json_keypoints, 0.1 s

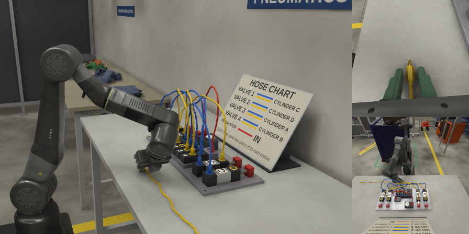R 426 -51 16, -2 70 -72, 100 3 0, 24. Base. Camera 69 -1106 551, 39 87 -30, 92 -40 2
{"arm": {"points": [428.4, -135.0, 101.5, 404.0, -51.8, 15.6, 448.2, -50.6, 15.6]}, "base": [0.0, 0.0, 0.000]}

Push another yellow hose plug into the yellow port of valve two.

{"arm": {"points": [428.4, -134.5, 100.4, 415.7, -51.2, 14.3, 436.0, -50.7, 14.2]}}
